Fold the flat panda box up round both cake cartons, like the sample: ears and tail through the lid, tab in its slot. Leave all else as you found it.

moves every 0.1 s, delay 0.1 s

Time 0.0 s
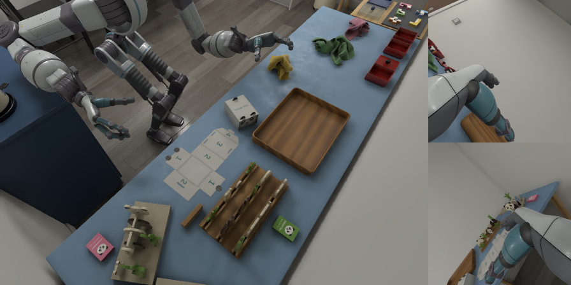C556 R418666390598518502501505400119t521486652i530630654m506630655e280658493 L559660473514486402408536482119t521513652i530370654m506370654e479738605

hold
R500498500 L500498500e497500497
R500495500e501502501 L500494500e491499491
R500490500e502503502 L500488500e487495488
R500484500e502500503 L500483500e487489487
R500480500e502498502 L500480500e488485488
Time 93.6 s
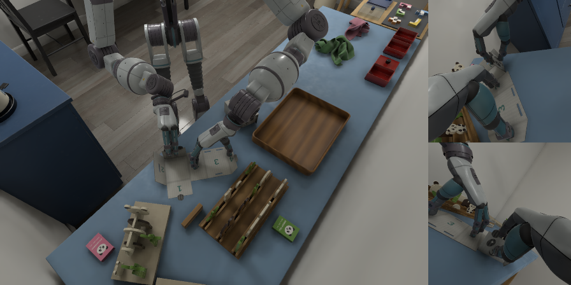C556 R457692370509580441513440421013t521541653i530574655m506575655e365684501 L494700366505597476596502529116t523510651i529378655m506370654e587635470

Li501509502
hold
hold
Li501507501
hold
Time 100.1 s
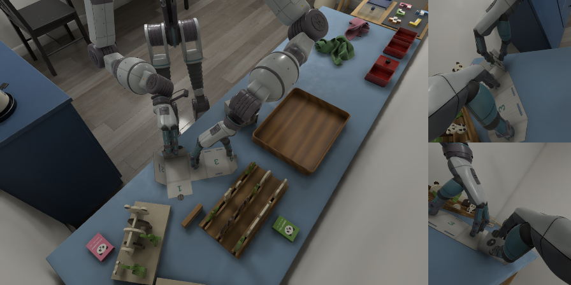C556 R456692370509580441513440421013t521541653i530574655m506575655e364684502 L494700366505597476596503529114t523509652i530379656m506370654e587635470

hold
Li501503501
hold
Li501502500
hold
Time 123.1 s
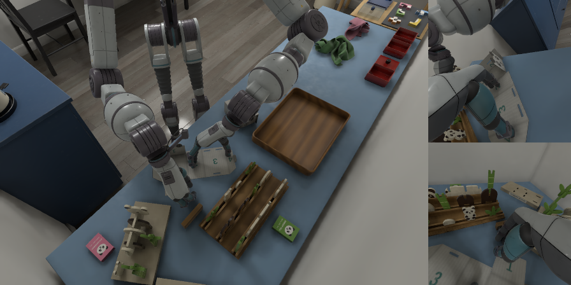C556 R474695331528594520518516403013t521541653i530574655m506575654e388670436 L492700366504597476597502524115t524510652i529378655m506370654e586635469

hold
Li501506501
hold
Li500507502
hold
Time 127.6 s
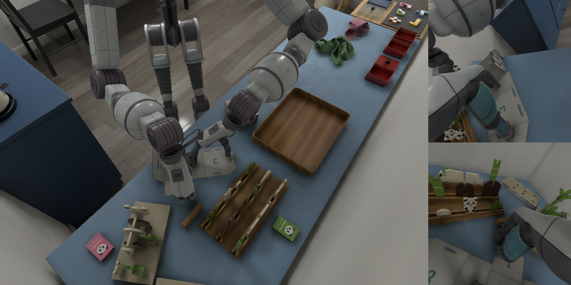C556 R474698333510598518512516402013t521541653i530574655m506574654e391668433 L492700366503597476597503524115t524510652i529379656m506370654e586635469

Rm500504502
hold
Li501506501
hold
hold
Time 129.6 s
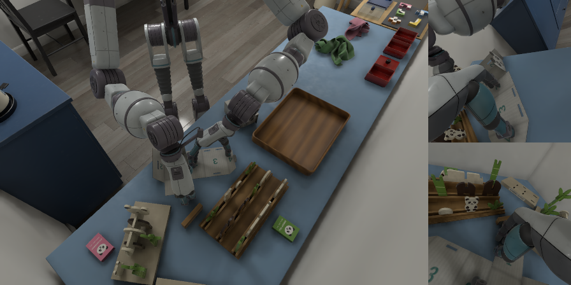C556 R473698335509598517512516402015t521541653i530574655m506577655e390669435 L492700366504597476597503524115t524510652i529379656m506370654e586635469

L501505500i501505501
Rm500500501 Li501506502
Rm500500502
R500505502m500500502 Li501504501
Rm500499501 Li501502500
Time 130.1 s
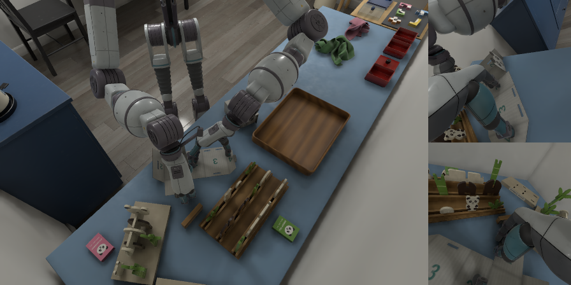C556 R473698335509598517512516402014t521541653i530574655m506577655e390669435 L492700366504597476597502524114t524510652i529380656m506370654e586635469

Rm500499501 Li501500500
Li502500500
Rm500498500 Li502499500
Li501499499
Rm500498500 Li501498499
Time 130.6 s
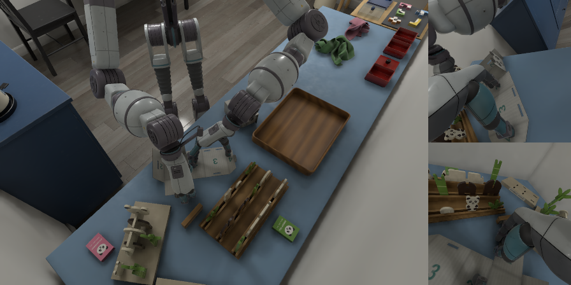C556 R473698335509598517512516402014t521541653i530574655m506577655e390669435 L492700366504597476597502524114t524509652i530379656m506370654e586635469

Rm500497500
hold
hold
Li501500500
Rm501497499 Li501501500
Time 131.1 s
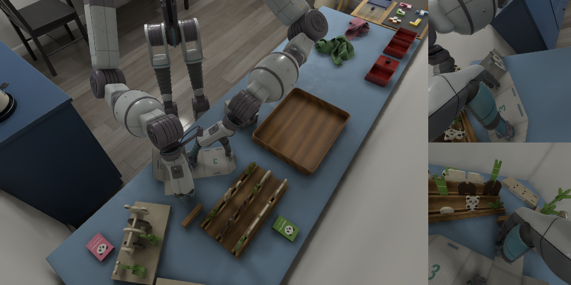C556 R473698335509598517512516402014t521541653i530574655m506576655e390669435 L492700366504597476597502524114t524509652i530378655m506370654e586635469

Rm501496499
Li500502501
Li500503501
Li500503501
Rm500496499 Li500503501
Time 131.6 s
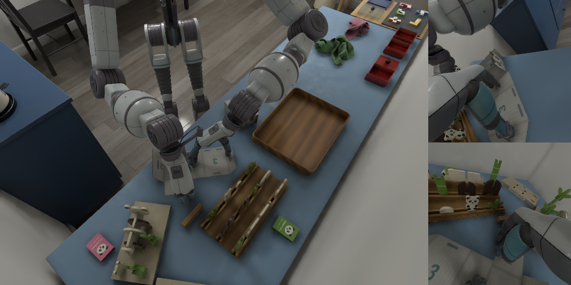C556 R473698335509598517512516402014t521541653i530574655m506576655e389669435 L492700366504597476597502524114t524509652i530379656m506370654e586635469

hold
Li500504501
Rm499495499 Li500503500
Li500502500
hold
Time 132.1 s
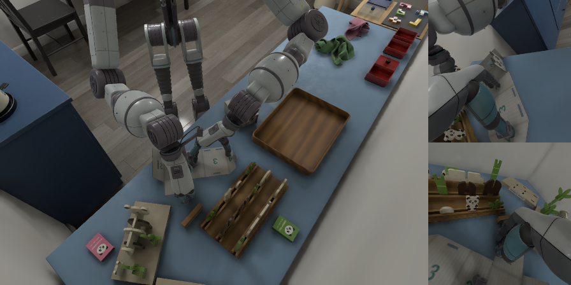C556 R473698335509598517512516402013t521541653i530574655m505575655e390669435 L492700366503597476597503524115t524510652i530379656m506370654e586635469

Li500504501
hold
hold
Rm501495499
hold
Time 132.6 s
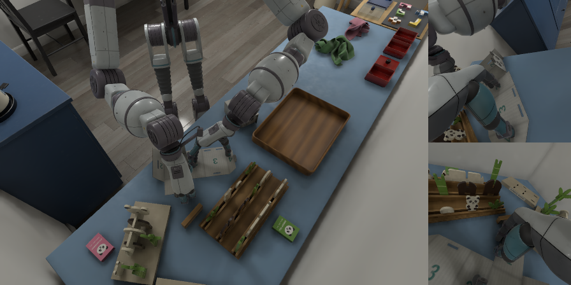C556 R473698335509598517512516402013t521541653i530574655m505575655e390669435 L492700366503597476597503524115t524510652i530379656m506370654e586635469

R500505502
Li499503501
hold
Li499502500
Rm500496499 Li500501500
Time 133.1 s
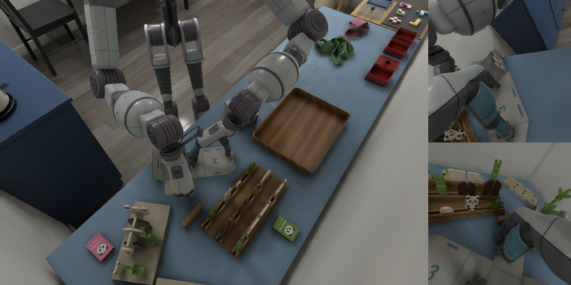C556 R473698335509598517512516402013t521541653i530574655m506575655e390669435 L492700366503597476597503524115t524510652i529379656m506370654e586635469

Li500500499
Li500501500
R500504503 Li500503501
R500502504 Li499504502
R501501504
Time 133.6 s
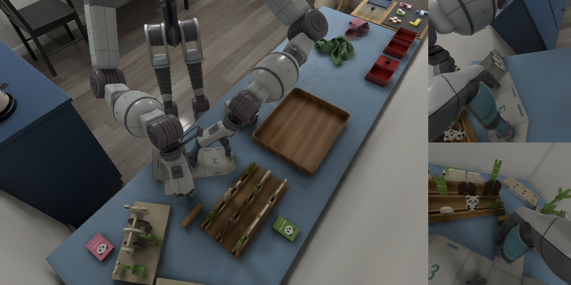C556 R473698335509598517512516402014t521541653i530574655m506576655e389669435 L492700366503597476597503524114t524510652i530379656m506370654e586635469

R501500503m501495498 Li499501500
R501499503 Li500499499
R500498502m501494497 Li500497499
R500497502 Li500497499
R500495503m500495497 Li500499500
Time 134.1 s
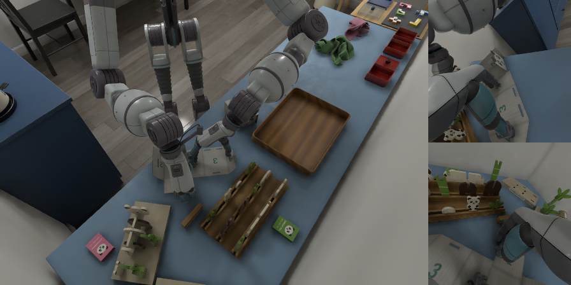C556 R473697336510598518512516402013t521541653i530574655m507574654e389669435 L492700366504597476597502524116t524510652i530377655m506370654e586635469

R500493504501500500500 Li500499499
R500492505m499499499
R499491505m499503502 Li500501500
R499491506m500504502
R499491507 Li500503501
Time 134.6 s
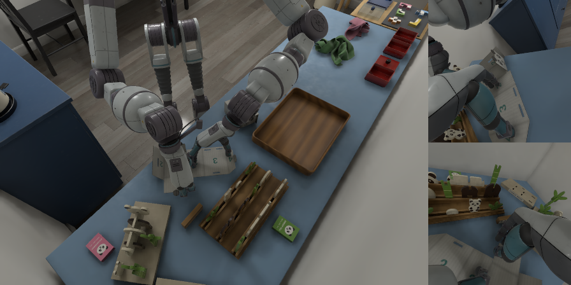C556 R473691339510598518512517402013t521541653i530574655m506573654e389669435 L492700366504597476597502524116t525510652i530376655m506370654e586635469

R499492506 Li500504501
R501495497501500499500 Li500505501
R502500487501500498500 Li500505501
R501509483501500493500 Li500506502
R499516484501500488500 Lt501499500i500506502
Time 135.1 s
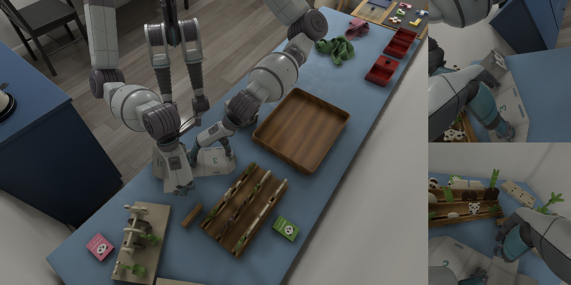C556 R473690336515597519513517402013t521541653i530574655m506575654e389669434 L492700366504597476597502524116t525510652i529377655m506370654e586635469

R498518487501500487500 Li500507502
R498514490501500489500 Li500506501
R499509495
R500504498 Li501504501
hold
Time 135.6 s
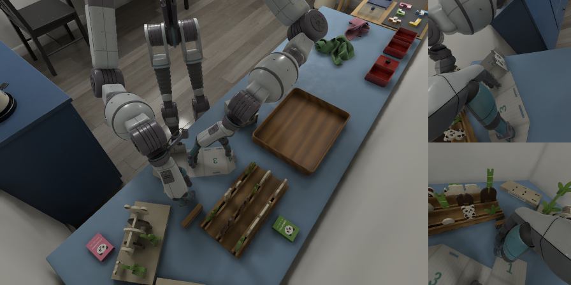C556 R473696332528594520516516403013t521541653i530574655m506575654e388670437 L492700366504597476597502524115t524510651i529379656m506370654e586635469

Lt500499500
Lt500499500
Li501503500
hold
R500500500 Li501502500
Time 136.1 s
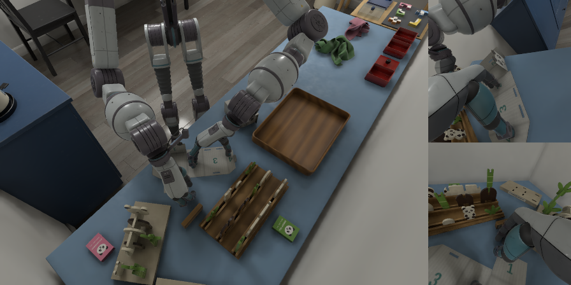C556 R473696332529594520516516403013t521541653i530574655m506575654e388671437 L492700366504597476597502525116t524510651i530378655m506370654e586635469

hold
Li501504501
Lt500499500
Li501505501
hold
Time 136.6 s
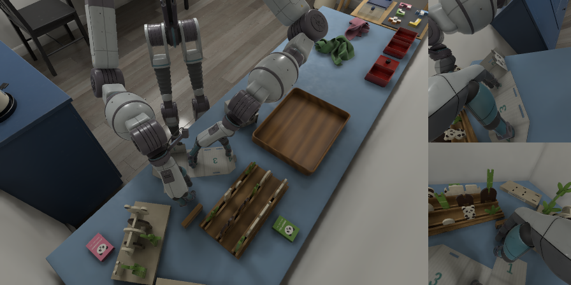C556 R473695332528594520516516403013t521541653i530574655m506575654e388671437 L492700366504597476597502525116t524510651i530378655m506370654e586635469

Li500506501
Li500507502
hold
Lt499498501i501508502
hold
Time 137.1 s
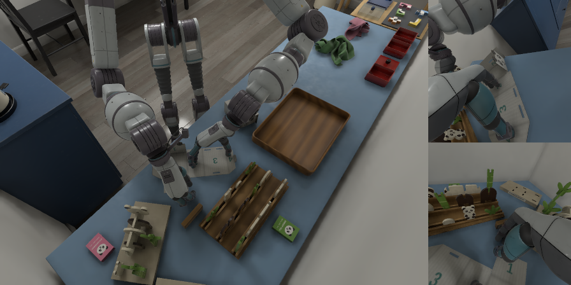C556 R473695332528594520516516403013t521541653i530574655m506575654e388671437 L492700366503597476597503525116t524511651i529379656m506370654e586635469

Lt499498500i501507501
Li501506501
hold
Li501507502
hold
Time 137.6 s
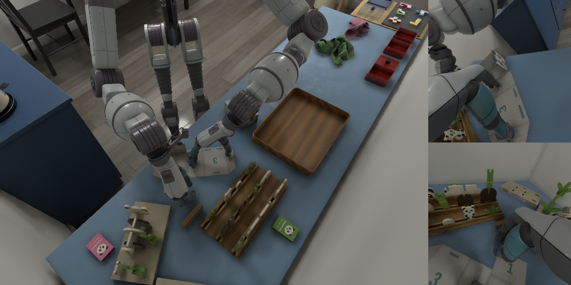C556 R473695332528594520516516403013t521541653i530574655m506575654e388671437 L492700366503597476597503525115t523510651i529380656m506370654e586635469

Li501505501
Li501504500
Li501502500
hold
hold
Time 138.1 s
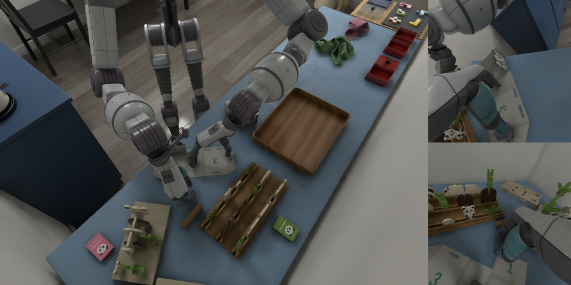C556 R473695332528594520516516403013t521541653i530574655m506575654e388671437 L492700366503597476597503525114t523509651i529379656m506370654e586635469

hold
hold
hold
hold
Lt501499501i501504501
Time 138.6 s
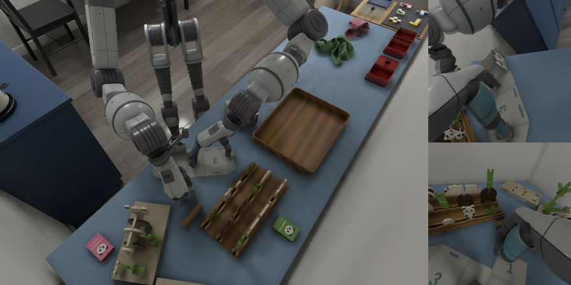C556 R473696332528594520516516403013t521541653i530574655m506575654e388671437 L492700366503597476597503525114t523509651i529379656m506370654e586635469

hold
hold
Li501505501
hold
hold
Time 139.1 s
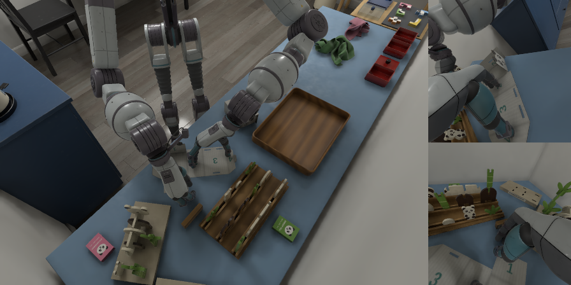C556 R473696332528594520516516403013t521541653i530574655m506575654e388671437 L492700366503597476597503524114t523509652i530380656m506370654e586635469

hold
hold
hold
hold
hold
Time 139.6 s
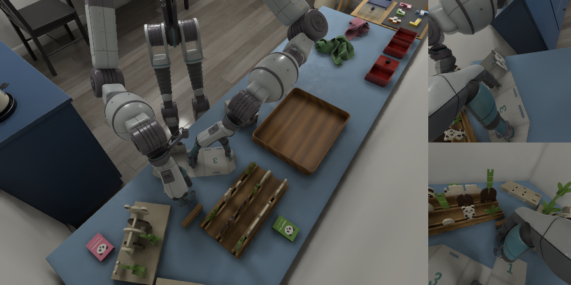C556 R473696332528594520516516403013t521541653i530574655m506575654e388671437 L492700366503597476597503524114t523509652i530380656m506370654e586635469

hold
Lt501500500
Li501504501
hold
hold
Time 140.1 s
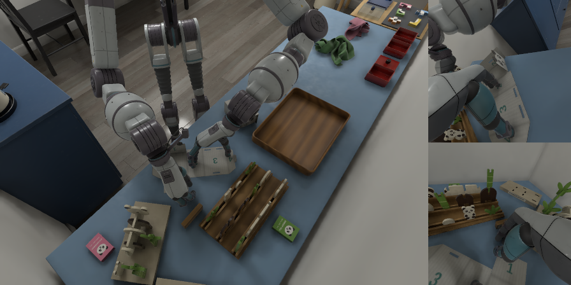C556 R473696332528594520516516403013t521541653i530574655m506575654e388671437 L492700366503597476597503524114t523509652i530380656m506370654e586635469

R500501502500501505500 L501507500i501503501
R500502504499502510500 L501508500
R501503504499502513500 Li501502500
R501505504499502513500e504495491 Li501501500
R501507502499501508500 Li501500500
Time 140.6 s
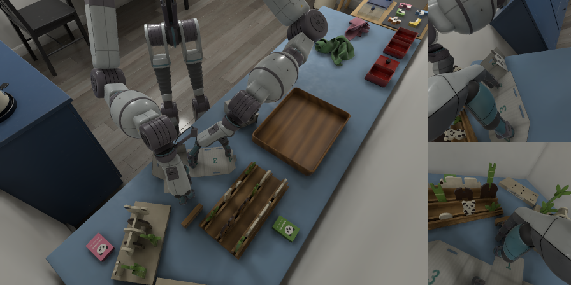C556 R473697334513597518510517402013t521541653i530574655m506575654e390669435 L492700366503597476597503525114t523509652i530380656m506370654e586635469

R500510501500500503500 Lt502500500
R499507502 Li501501500
R500503505 Li502500500
R500503508m499501501 Lt502500500i501501500
R499503509m499502501 Li501502501
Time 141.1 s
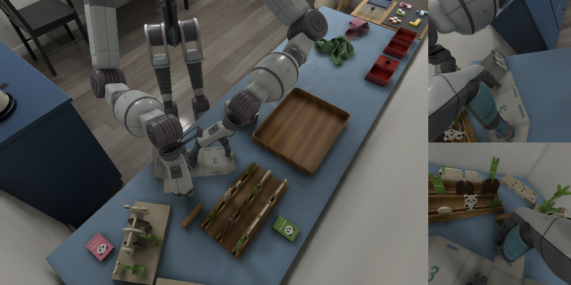C556 R473698337510598517509516402014t521541653i530574655m506577654e389670436 L492700366503597476597503524114t523509652i530379656m506370654e586635469

R499501507m499500501
R499499505m500497500 L501508499i501501500
R500497504m500495499 L501508498t503500500i501499499
R500495503m501492498
R500492504m501489497 L501508497i500499500
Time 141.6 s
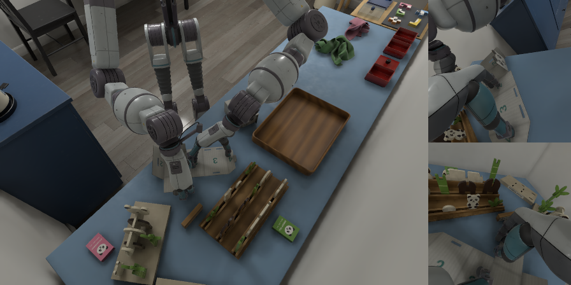C556 R472696339510598517509517402017t521541653i530574655m505583657e389670437 L492700366503597476597503524115t524510651i531379655m506370654e586635469

R500491505m501487496 L501508497
R500491506m501488495 L501508497t501499500i500501500
R499490505m500499499 Li499503500
R499490506m500504501 L502508497i499504501
R500492505 Li499503501
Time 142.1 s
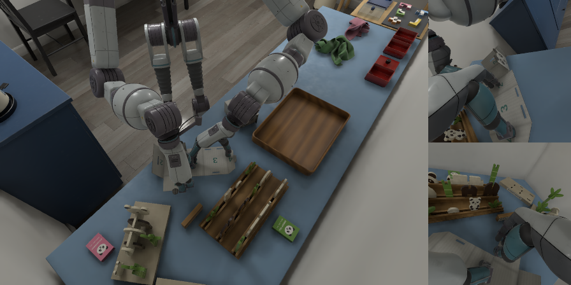C556 R472691342510598518509517402012t521541653i530574655m506572654e388671437 L492700365504597476597502524117t526511651i531377655m506370654e586635468

R501494495 Lt499498500i499504501
R502498486501500498500 Lt498498500i499506501
R501505484501501493500 Li499506501
R498512487501501488500 Li498507502
R497516488501500488500 Lt497498500i498508502
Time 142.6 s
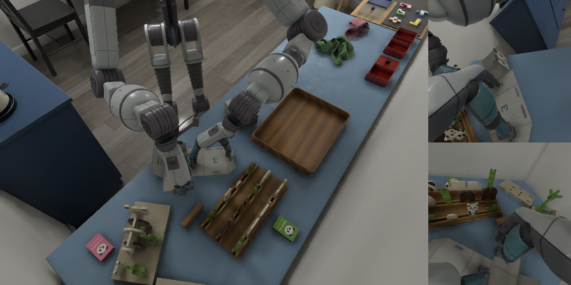C556 R472692337522596519511517402013t521541653i530574655m506574654e388671437 L492700365504597476597502524116t526511651i530378656m506370654e586635468

R498515487501500489500 Li499507501
R499510491 Lt497498501i499505501
R500505497500500498500
hold
R500502500 L502508499t498498500i500503500
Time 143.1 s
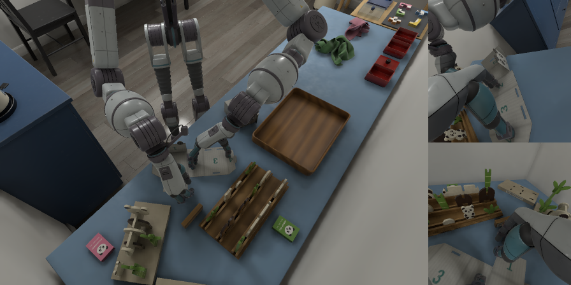C556 R472694334529594520512517402013t521541653i530574655m506574654e387672439 L492700365504597476597502524115t524510652i529379656m506370654e586635468

hold
Li501502500
Li501505502
R500502498 Li501506502
Lt498498500i501504501
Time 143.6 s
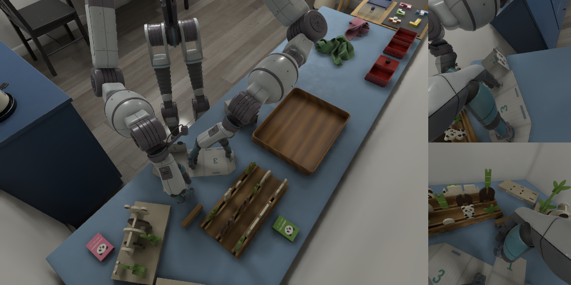C556 R472695334529594520512517402013t521541653i530574655m506574654e387672439 L492700365504597476597503525115t523510651i529380656m506370654e586635468

Li501502500
Li501501500
Li501501500
hold
hold
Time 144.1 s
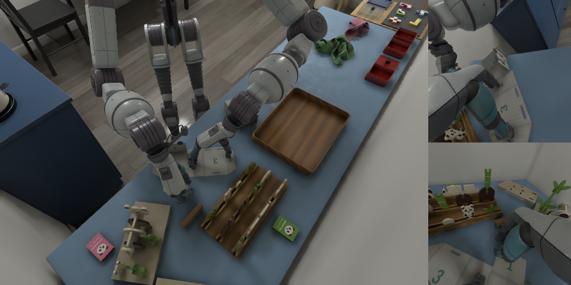C556 R472695334529594520512517402013t521541653i530574655m506574654e387672439 L492700365504597476597503525115t523510651i529378655m506370654e586635468

Li502502501
Li502503501
Li502502500
Li501501500
hold
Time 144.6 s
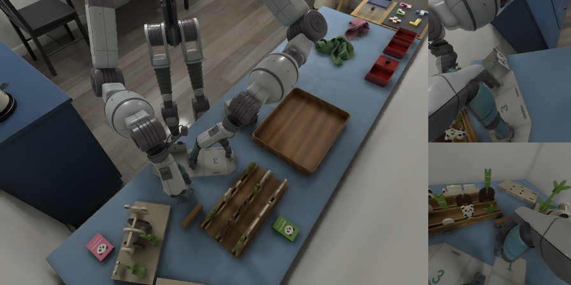C556 R472695334529594520512517402013t521541653i530574655m506574654e387672439 L492700365504597476597503525115t523510651i530378655m506370654e586635468

hold
hold
hold
Li501502500
hold
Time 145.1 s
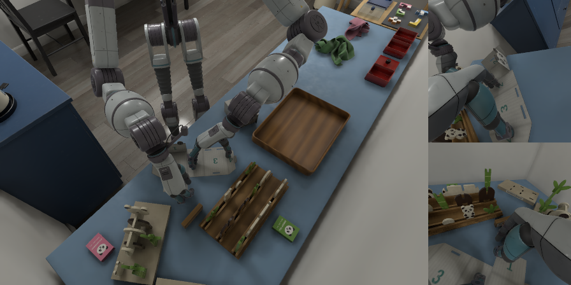C556 R472695334529594520512517402013t521541653i530574655m506574654e387672439 L492700365504597476597503525115t523510651i530378655m506370654e586635468

Li501503501
Li501504501
hold
Li501505501
hold
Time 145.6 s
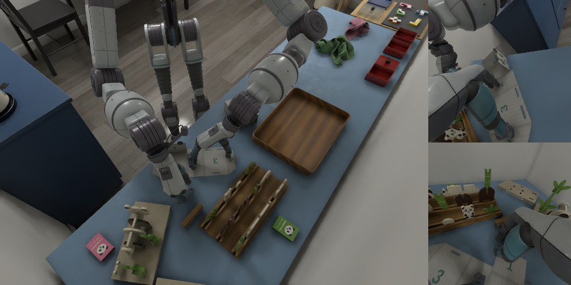C556 R472695334529594520512517402013t521541653i530574655m506574654e387672439 L492700365504597476597503525115t523510651i530378655m506370654e586635468

hold
Li501506501
hold
Li501507502
Li501507502
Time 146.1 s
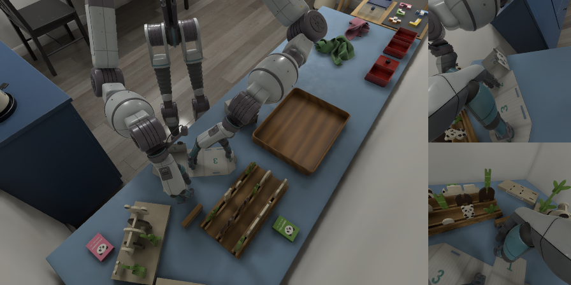C556 R472695334529594520512517402013t521541653i530574655m506574654e387672439 L492700365503597476597503525115t523510651i530379655m506370654e586635468

Li501508502
hold
Li501507501
hold
hold
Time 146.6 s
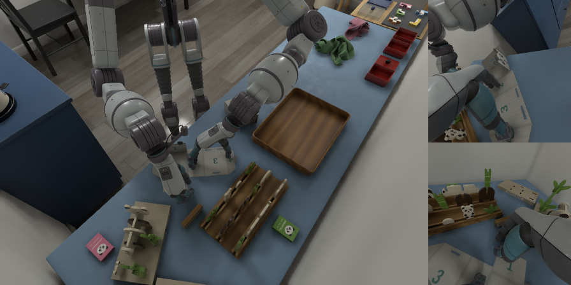C556 R472695334529594520512517402013t521541653i530574655m506574654e387672439 L492700365503597476597503525115t523510651i530379656m506370654e586635468

Li501506501
hold
hold
Li501507502
Li501508502
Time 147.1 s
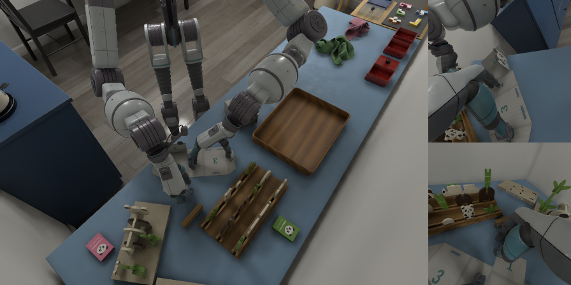C556 R472695334529594520512517402013t521541653i530574655m506574654e387672439 L492700365503597476597503525115t523510651i530379656m506370654e586635468

hold
Li501507501
hold
Li501506501
hold
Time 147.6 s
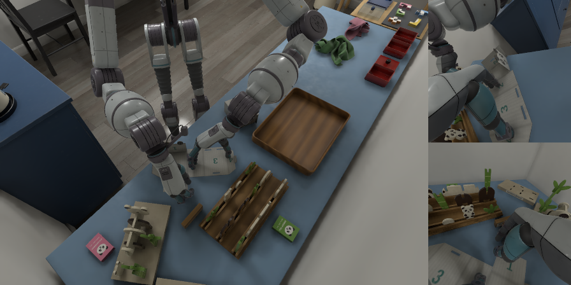C556 R472695334529594520512517402013t521541653i530574655m506574654e387672439 L492700365503597476597503525115t522510651i530379656m506370654e586635468

hold
hold
hold
Lt500498500
hold
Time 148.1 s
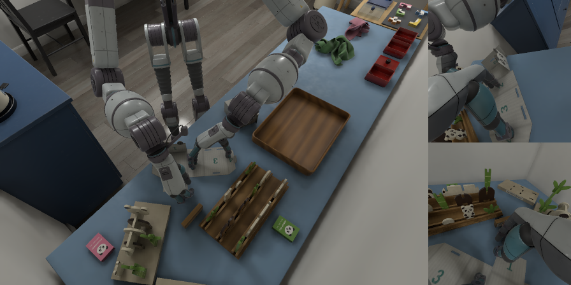C556 R472695334529594520512517402013t521541653i530574655m506574654e387672439 L492700365503597476597503525115t523510651i530379656m506370654e586635468

hold
Lt500498501
hold
hold
hold
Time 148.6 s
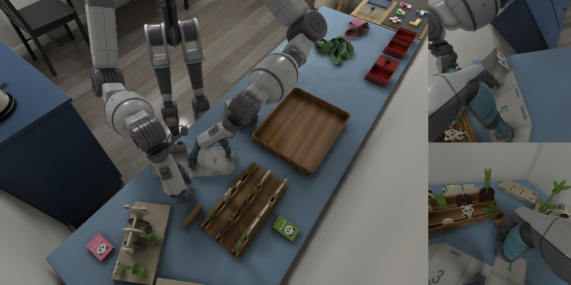C556 R472695334529594520512517402013t521541653i530574655m506574654e387672439 L492700365503597476597503525115t523510651i530380656m506370654e586635468

hold
hold
hold
hold
hold
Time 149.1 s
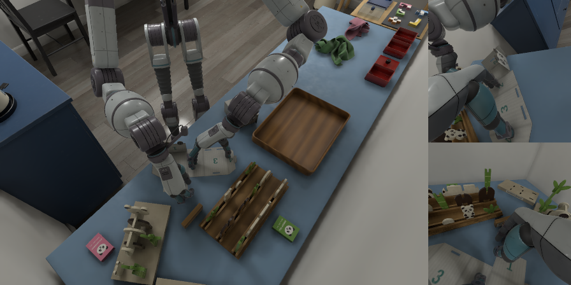C556 R472695334529594520512517402013t521541653i530574655m506574654e387672439 L492700365503597476597503525115t523510651i530380656m506370654e586635468

Li501507501
hold
hold
hold
hold
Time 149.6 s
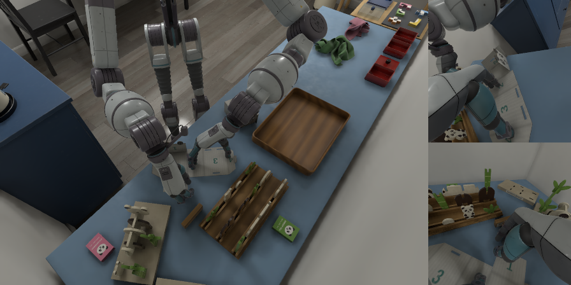C556 R472695334529594520512517402013t521541653i530574655m506574654e387672439 L492700365503597476597503525115t523510651i530379655m506370654e586635468

Li501508502
hold
hold
Li501509502
Li501508501
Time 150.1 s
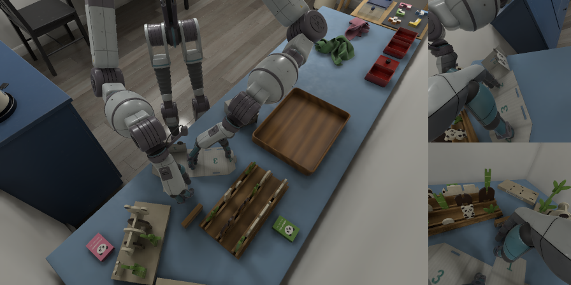C556 R472695334529594520512517402013t521541653i530574655m506574654e387672439 L492700365503597476597503525115t523510651i530380656m506370654e586635468

Li501507501
Lt500499500i501506501
Li501508502
hold
Li501507501
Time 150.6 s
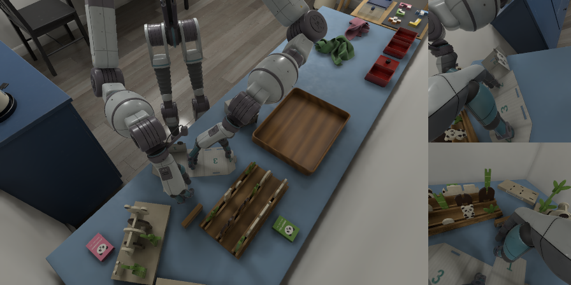C556 R472695334529594520512517402013t521541653i530574655m506574654e387672439 L492700365503597476597503525115t523510651i530380656m506370654e586635468

Li501505501
Lt501498500
hold
Li501504501
hold
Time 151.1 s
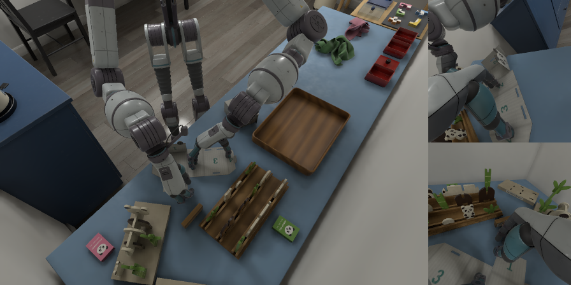C556 R472695334529594520512517402013t521541653i530574655m506574654e387672439 L492700365503597476597503525115t523510651i530379656m506370654e586635468

Li501504500
Li501503500
hold
hold
Li501504501
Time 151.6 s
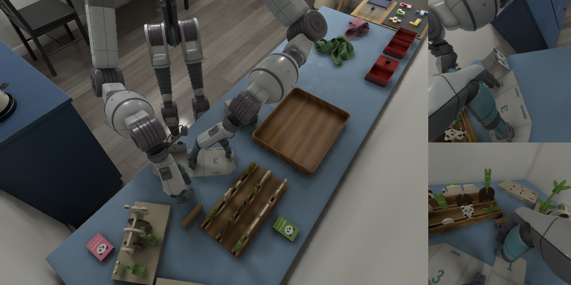C556 R472695334529594520512517402013t521541653i530574655m506574654e387672439 L492700365503597476597503525115t523510651i530379655m506370654e586635468

Li501505501
hold
Li501506502
Li500507502
hold
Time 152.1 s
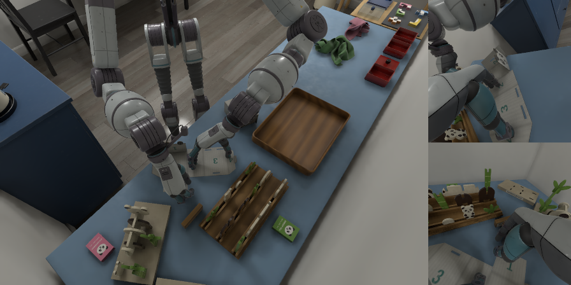C556 R472695334529594520512517402013t521541653i530574655m506574654e387672439 L492700365503597476597503524115t523510651i530379656m506370654e586635468

hold
hold
Li501505501
hold
Li501504501
